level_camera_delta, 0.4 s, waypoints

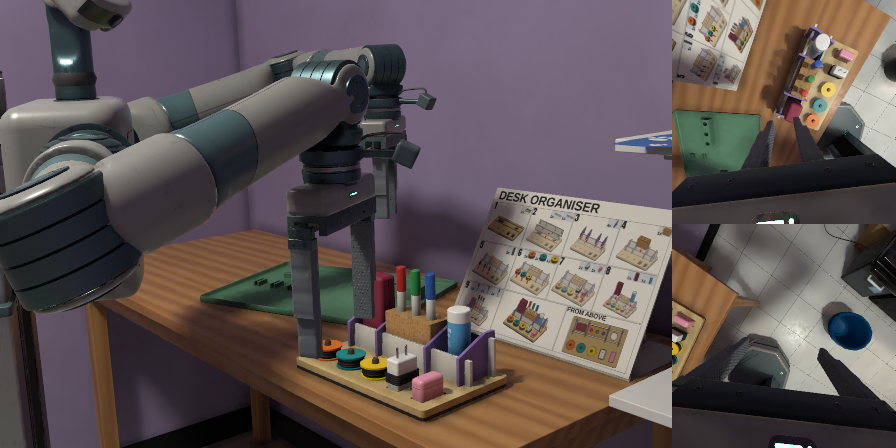R -9 298 893, 0 100 0, -44 0 -90, 128. L 80 277 1481, 0 100 0, -35 0 -94, 35. Base. Camera 1269, -1 20 98, 100 4 0

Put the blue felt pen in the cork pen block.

R500500500 L500504500500500500500 B500500500
